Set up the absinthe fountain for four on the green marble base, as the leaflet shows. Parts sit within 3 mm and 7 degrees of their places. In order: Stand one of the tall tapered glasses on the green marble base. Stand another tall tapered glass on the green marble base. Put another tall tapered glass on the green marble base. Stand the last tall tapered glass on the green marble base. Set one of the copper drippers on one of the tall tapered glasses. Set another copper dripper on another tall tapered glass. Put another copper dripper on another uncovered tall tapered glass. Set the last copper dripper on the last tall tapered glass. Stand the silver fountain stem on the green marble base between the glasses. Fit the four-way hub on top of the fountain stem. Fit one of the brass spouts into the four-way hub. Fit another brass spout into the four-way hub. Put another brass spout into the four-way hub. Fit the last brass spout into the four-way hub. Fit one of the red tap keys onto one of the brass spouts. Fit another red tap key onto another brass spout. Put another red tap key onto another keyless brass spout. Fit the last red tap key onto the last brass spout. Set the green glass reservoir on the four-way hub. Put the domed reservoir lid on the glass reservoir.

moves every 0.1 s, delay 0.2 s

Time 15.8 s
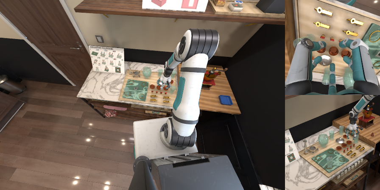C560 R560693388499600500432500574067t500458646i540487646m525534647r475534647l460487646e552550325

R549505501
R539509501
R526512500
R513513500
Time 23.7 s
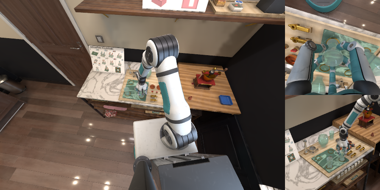C560 R503706377500600500432500574049t500468646i531490646m519526646r481526646l470490646e523556327

Rt500503499i496501499m498497499r503497499l504501499
R501499499t500499500i501500500m500501500r500501500l499500500
hold
Rt500499500i501500500m500501500r499501500
Rt500499500m500501500l499500500
Rt500497500i503499500m502502500r498502500l497499500
Rt500493500i507498500m504506500r496505500l493497500
Ri507498500r496505500l493498500
Rr497504500
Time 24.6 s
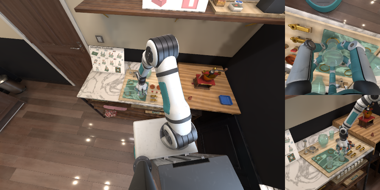C560 R503706377500600500432500574057t500463646i535488646m522529647r478529647l465488646e523556327

Rt500498500
Rm501501500
hold
Rr500501500
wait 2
R501492499
R501484499
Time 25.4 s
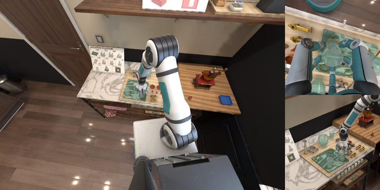C560 R503706377500600500432500574068t500458647i540487647m525534647r476534647l460487647e523556327

R503477500
R507475503
R518479512
R529486520
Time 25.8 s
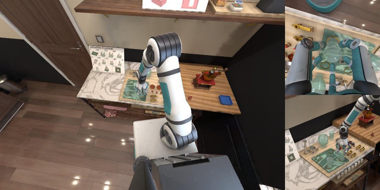C560 R504699377500600500432500574068t500458647i540487647m525534647r476534647l460487647e525551323

R539492527501500499500
R543495530
R544496530
R544497530501500500500
